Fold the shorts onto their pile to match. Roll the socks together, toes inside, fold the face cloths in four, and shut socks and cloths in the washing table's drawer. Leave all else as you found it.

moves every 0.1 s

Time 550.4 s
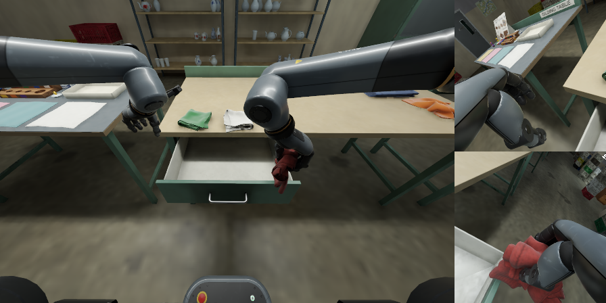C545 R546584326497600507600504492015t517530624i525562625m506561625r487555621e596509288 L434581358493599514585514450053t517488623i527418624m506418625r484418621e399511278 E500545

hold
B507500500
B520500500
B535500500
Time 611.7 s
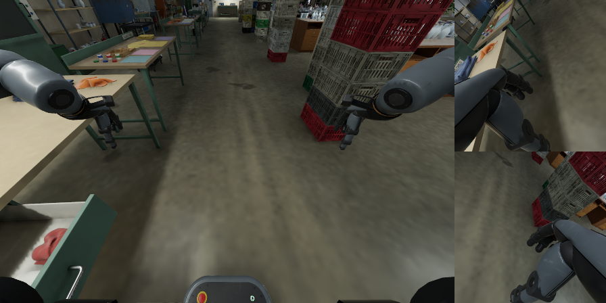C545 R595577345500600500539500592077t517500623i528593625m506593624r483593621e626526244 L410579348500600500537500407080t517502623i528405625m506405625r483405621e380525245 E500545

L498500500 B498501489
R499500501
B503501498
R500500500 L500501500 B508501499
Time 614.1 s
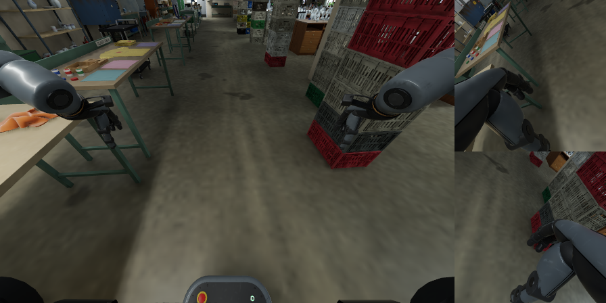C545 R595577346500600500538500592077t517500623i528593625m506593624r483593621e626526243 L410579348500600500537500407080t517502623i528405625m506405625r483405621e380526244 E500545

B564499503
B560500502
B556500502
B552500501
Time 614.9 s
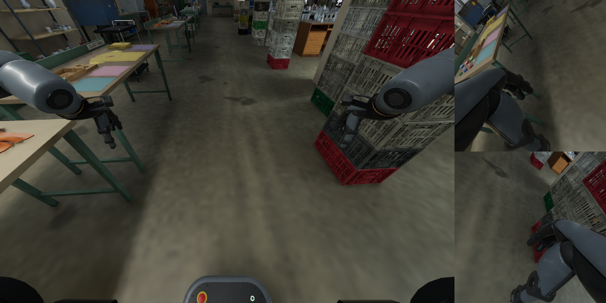C545 R595577346500600499538501592077t517500623i528593625m506593624r483593621e626526245 L410579348500600500537500407080t517502623i528405625m506405625r483405621e380526245 E500545

B525500500
B518500500
B512500500
hold
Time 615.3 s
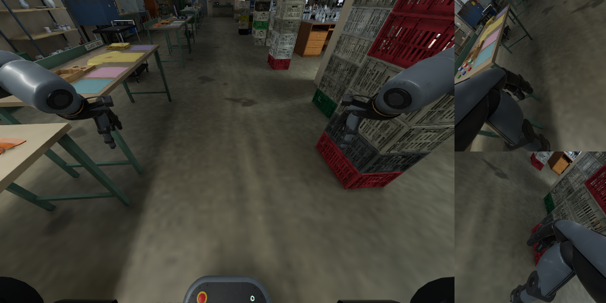C545 R595577346500600499538501592077t517500623i528593625m506593624r483593621e626526243 L410579347500600499537500407080t517502623i528405625m506405625r483405621e380526244 E500545

B502500501
B503500506
B506500514
B510500523
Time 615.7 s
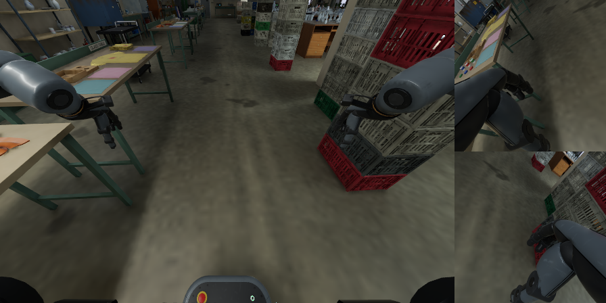C545 R595577346500600500538500592077t517500623i528593625m506593624r483593621e626526244 L410579348500600500537500407080t517502623i528405625m506405625r483405621e380526244 E500545

L499501501 B513500529
R499500501 B515500535
B518500541
R499500500 L499500499 B521501548
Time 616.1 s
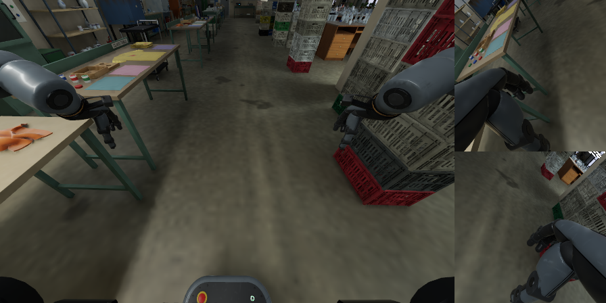C545 R595577346500600500538500592077t517500623i528593625m506593624r483593621e626526244 L410579348500600500537500407080t517502623i528405625m506405625r483405621e380526244 E500545

B523501554
B525501559
R499499501 B528501563
B530502568
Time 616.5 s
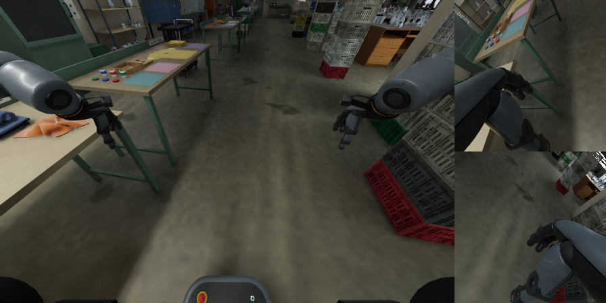C545 R594577346500600500538500592077t517500623i528593625m506593624r483593621e626526244 L409579347500600500537500407080t517502623i528405625m506405625r483405621e380526244 E500545

B531502573
B533502576
B535503578
R499500500 L499500499 B536503582
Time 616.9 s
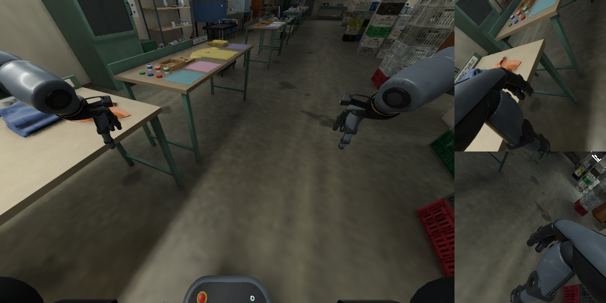C545 R594577346500600500538500592077t517500623i528593625m506593624r483593621e626526244 L409579347500600500537500407080t517502623i528405625m506405625r483405621e380526244 E500545

B536503583
L499500500 B537503583
B538503584
B538504585
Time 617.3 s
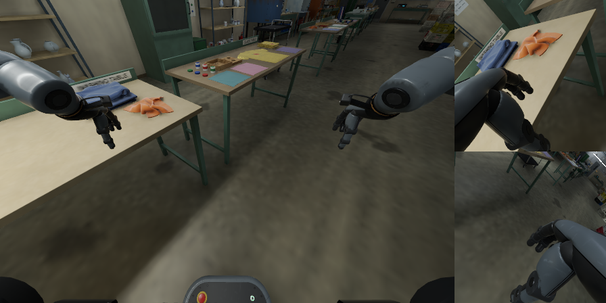C545 R594577346500600500538500592077t517500623i528593625m506593624r483593621e626526244 L409579347500600500537500407080t517502623i528405625m506405625r483405621e380526243 E500545

B538504585
B537504583
B537503579
B536503577
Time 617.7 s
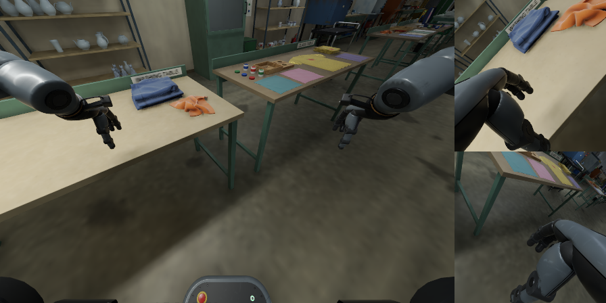C545 R594577346500600499538501592077t517500623i528593625m506593624r483593621e626526244 L409579347500600500537500407080t517502623i528405625m506405625r483405621e380526243 E500545

B535503576
B534503575
B532503571
B530503566
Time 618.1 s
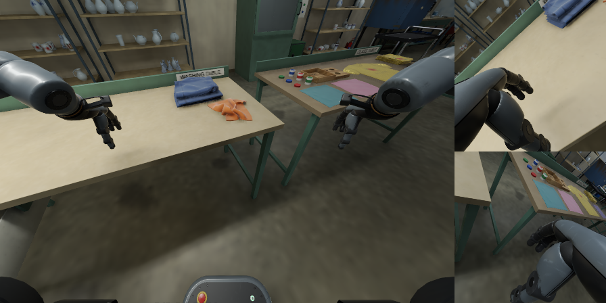C545 R594577346500600499538501592077t517500623i528593625m506593624r483593621e626526244 L409579347500600500537500407080t517502623i528405625m506405625r483405621e380526243 E500545

B528503561
B527503556
R501500499 L501500500 B525502551
B522502546
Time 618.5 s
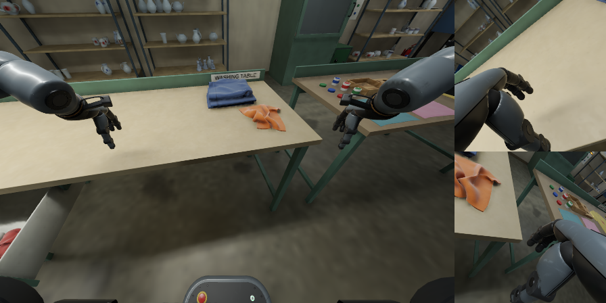C545 R594577346500600499538500592077t517500623i528593625m506593624r483593621e626526244 L409579347500600500537500407080t517502623i528405625m506405625r483405621e380526243 E500545

B519502541
B516502538
R500499498 B514502530
B511502524
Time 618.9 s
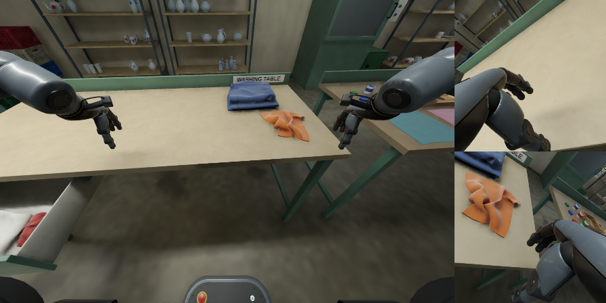C545 R595577346500600499538500592077t517500623i528593625m506593624r483593621e626526244 L409579347500600500537500407080t517502623i528405625m506405625r483405621e380526244 E500545

L501499500 B508501518
R502500499 L502499500 B505501512
hold
hold
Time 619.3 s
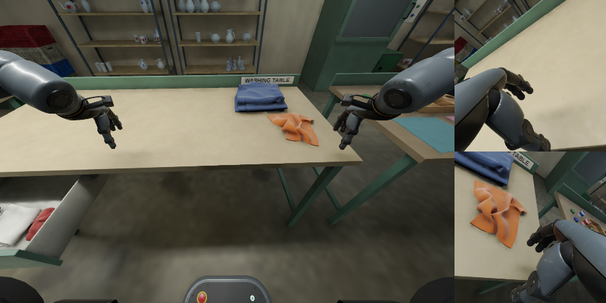C545 R595577346500600499538500592077t517500623i528593625m506593624r483593621e626526243 L410579348500600500537500407080t517502623i528405625m506405625r483405621e380526244 E500545

hold
hold
hold
hold
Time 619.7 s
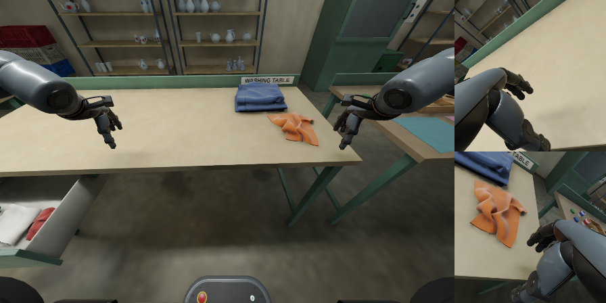C545 R595577346500600500538500592077t517500623i528593625m506593624r483593621e626526244 L410579348500600500537500407080t517502623i528405625m506405625r483405621e380526244 E500545

hold
hold
hold
B500500500
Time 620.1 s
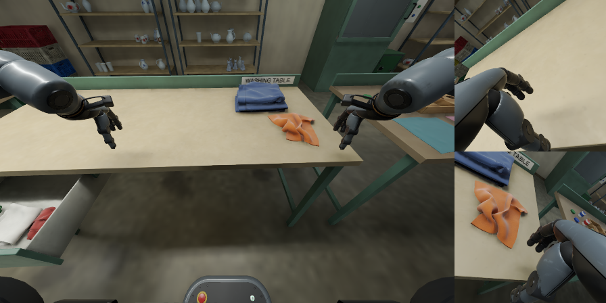C545 R595577346500600500538500592077t517500623i528593625m506593624r483593621e626526244 L410579348500600500537500407080t517502623i528405625m506405625r483405621e380526244 E500545

B507500502
B522500507
B535500509
B538500504
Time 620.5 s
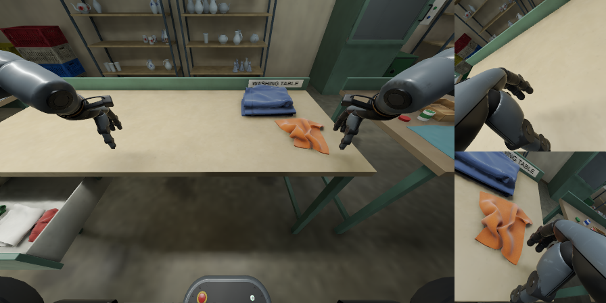C545 R595577346500600500538500592077t517500623i528593625m506593624r483593621e626526241 L410579348500600500537500407080t517502623i528405625m506405625r483405621e380526242 E500545

B531499501
B516499498
hold
hold
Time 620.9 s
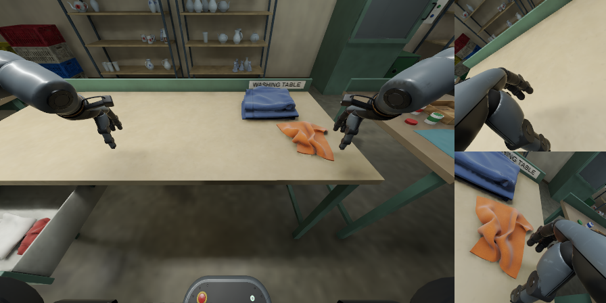C545 R595577346500600500538500592077t517500623i528593625m506593624r483593621e626526244 L410579348500600500537500407080t517502623i528405625m506405625r483405621e380526244 E500545

hold
hold
hold
hold
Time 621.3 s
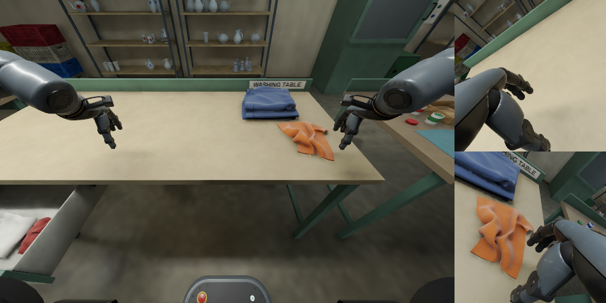C545 R595577346500600499538501592077t517500623i528593625m506593624r483593621e626526243 L410580347500600500537500407080t517502623i528405625m506405625r483405621e380526243 E500545

hold
hold
hold
R497500506503503498500 B500500500
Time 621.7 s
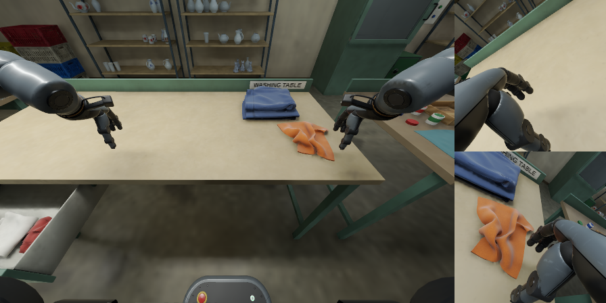C545 R595577346500600500539500592077t517500623i528593625m506593624r483593621e626526244 L410579348500600500537500407080t517502623i528405625m506405625r483405621e380526244 E500545

R495501512506506497500
R493502515507508496500
R492503515507509495500
R492504515507509495500
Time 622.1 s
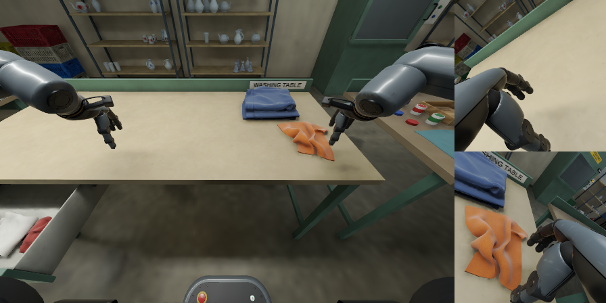C545 R592578353507599510550488586077t517500623i528593625m506593624r483593621e624522250 L410579348500600500537500407080t517502623i528405625m506405625r483405621e380526244 E500545

R493505515508509495500
R494507514509510494500
R494509513509511494500
R494510513509511494500
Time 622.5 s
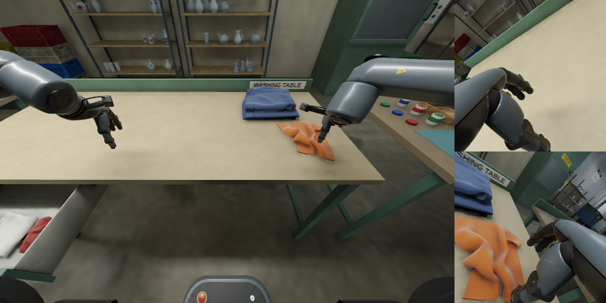C545 R590581359517597519560475576077t517500623i528593625m506593624r483593621e619517261 L410579348500600500537500407080t517502623i528405625m506405625r483405621e380526244 E500545

R495512512508510494500
R496513510508510495500e481492530
R496513509509511495500
R496513508509510494500
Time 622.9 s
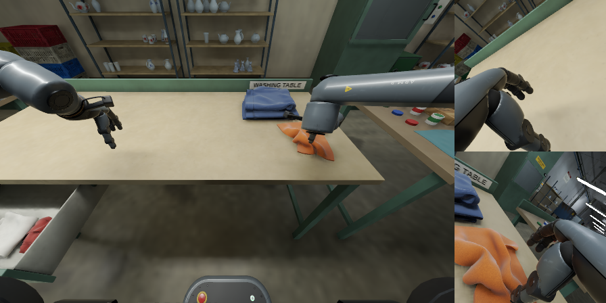C545 R588587364530591529569459559077t517500623i528593625m506593624r483593621e611514275 L410579348500600500537500407080t517502623i528405625m506405625r483405621e380526244 E500545

R497515506508509494500
R499517505506506496500
R500520504503503498500
R500522503
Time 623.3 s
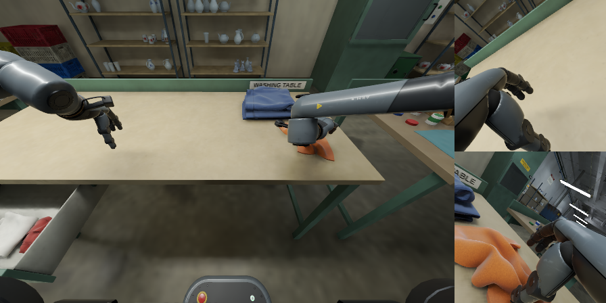C545 R588593366537587532571451551077t517500623i528593625m506593624r483593621e605516285 L410579348500600500537500407080t517502623i528405625m506405625r483405621e380526244 E500545

R500522502
R500514501
R500505500
hold
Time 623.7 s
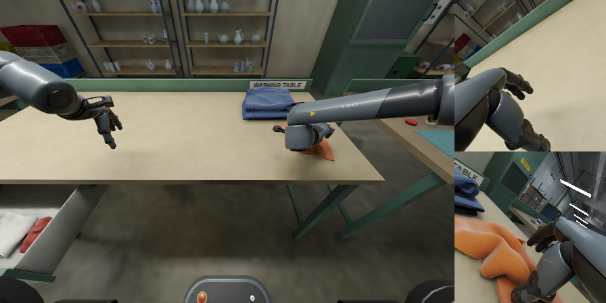C545 R588599367537587533571451551075t517502623i528593625m506593624r483593621e603518288 L410579348500600500537500407080t517502623i528405625m506405625r483405621e380526244 E500545

Rt500499500
R500502500
R496502498t499498500
R493502495
R491502494
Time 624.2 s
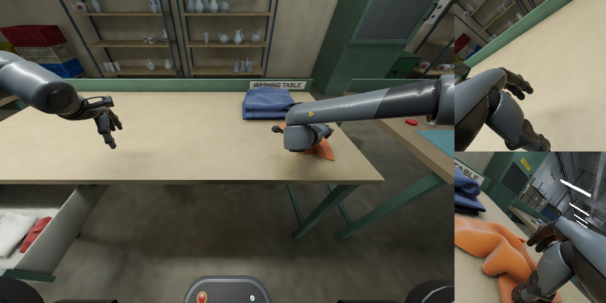C545 R586599366536587533571451551073t517503624i528593625m506593624r483593621e603518288 L410579348500600500537500407080t517502623i528405625m506405625r483405621e380526244 E500545

R490501494t500495500
R489502494
R490502493t500494500
R490502493t500494499
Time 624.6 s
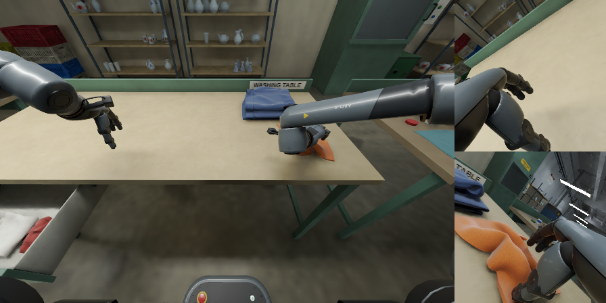C545 R582599364537587533571451550073t517503624i528593625m506593624r483593621e601518290 L410579348500600500537500407080t517502623i528405625m506405625r483405621e380526244 E500545

R491502494t500493499
R495502496
Rt500493499
hold
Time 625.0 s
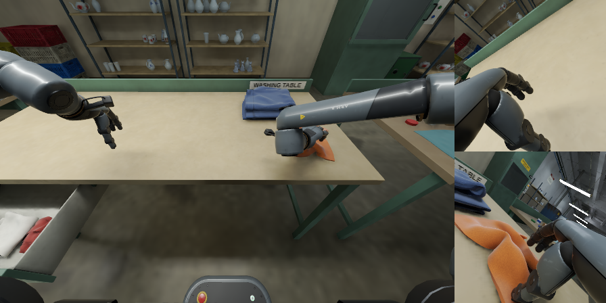C545 R580599362537587533571451550074t517502624i528593625m506593624r483593621e601518290 L410579348500600500537500407080t517502623i528405625m506405625r483405621e380526244 E500545

Rt500493498
hold
Rt500493499
hold
hold
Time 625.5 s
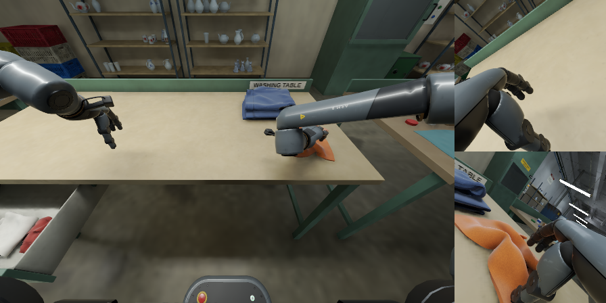C545 R580599362536587533571451550077t517500624i528593625m506593624r483593621e601518290 L410579348500600500537500407080t517502623i528405625m506405625r483405621e380526244 E500545

R496503498
R491503496499499501500
R488503494499498501500
R487503493499498501500
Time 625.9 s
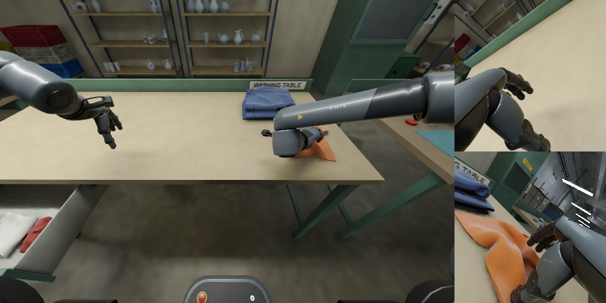C545 R576599361535588533571453552077t517500624i528593625m506593624r483593621e600518291 L410579348500600500537500407080t517502623i528405625m506405625r483405621e380526244 E500545

R486503493499498501500
R485503492499498500500t500495499
R485503492498498500500
R484503492498497501500
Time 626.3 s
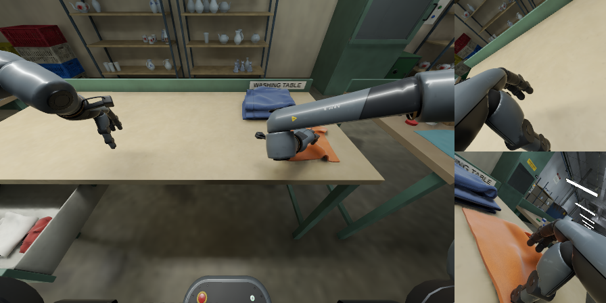C545 R569599357532589532570455555077t517500624i528593625m506593624r483593621e598517292 L410579348500600500537500407080t517502623i528405625m506405625r483405621e380526244 E500545

R484503492499497501500
R485503491499498501500
R485503491499498501500
R484503492499498501500t499496499
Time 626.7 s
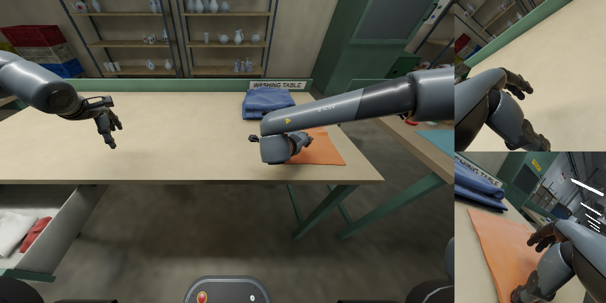C545 R562600354529590532569457558077t517500623i528593625m506593624r483593621e596517293 L410579348500600500537500407080t517502623i528405625m506405625r483405621e380526244 E500545

R485503492498498501500e490498505
R486503493498498500500
R487502493499497500500t500495499
R488502493499498501500
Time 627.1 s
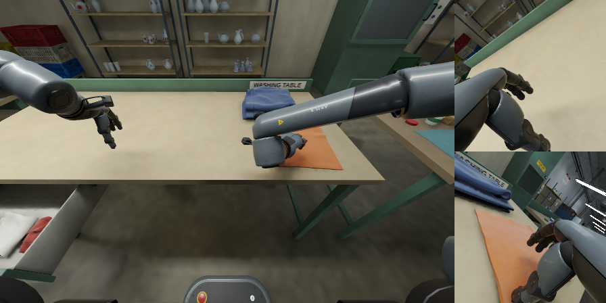C545 R557600351527591531568459560076t516501623i528593625m506593624r483593621e593516295 L410579348500600500537500407080t517502623i528405625m506405625r483405621e380526244 E500545

R492502495
R497502498500499500500
hold
Rt501496500
Rt501497500
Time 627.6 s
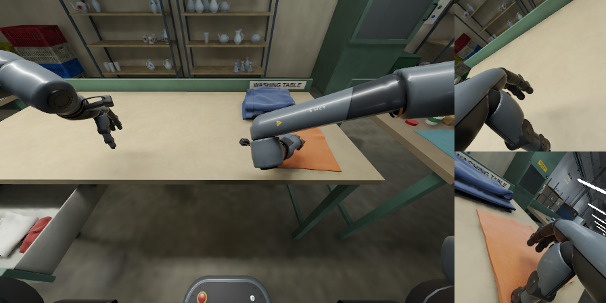C545 R555600350526591531568459561077t516500623i528593625m506593624r483593621e592516295 L410579348500600500537500407080t517502623i528405625m506405625r483405621e380526244 E500545

R500497503498498501500t501498500
R500492506496495504500t501498500
R501491509495493505500
R501495510494491504500t500502500
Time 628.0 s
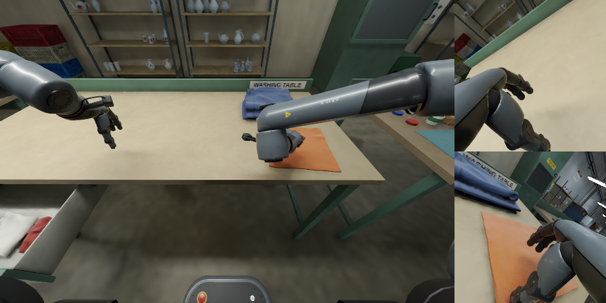C545 R554598352520594528565466568079t517498623i528593625m506593624r483593621e597514291 L410579348500600500537500407080t517502623i528405625m506405625r483405621e380526244 E500545

R500499512494490504500
R499500513494489505500
R499501513493488505500
R499502513493488505500
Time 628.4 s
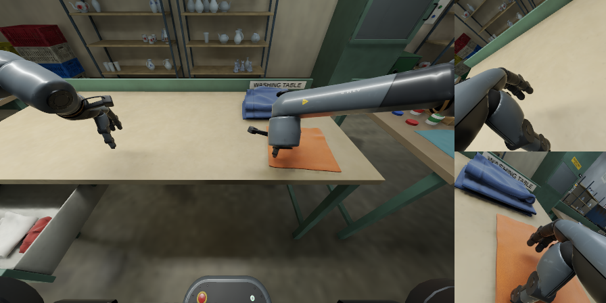C545 R554597357511597522557476579076t517500623i528593625m506593624r483593621e602515286 L410579348500600500537500407080t517502623i528405625m506405625r483405621e380526244 E500545

R498502514493489505500
R498502514493489506500
R498502514494488506500
R499503513494488505500
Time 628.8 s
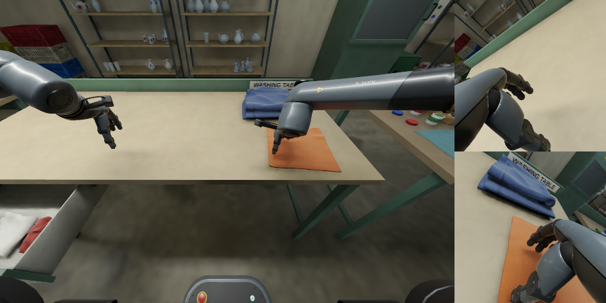C545 R552599364499599511541490591076t517500623i528593625m506593624r483593621e606517284 L410579348500600500537500407080t517502623i528405625m506405625r483405621e380526244 E500545

R500504513494489505500
R500505512494490505500
R500509511496491504500
R501515510499491502500
